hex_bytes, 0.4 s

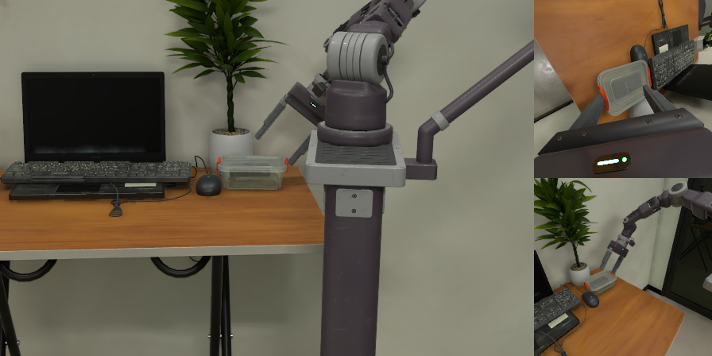R 27 468 1967, -62 79 1, -79 -62 1, 85. Camera 558, 0 27 96, 100 -1 0

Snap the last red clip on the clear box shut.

825818725800800800000
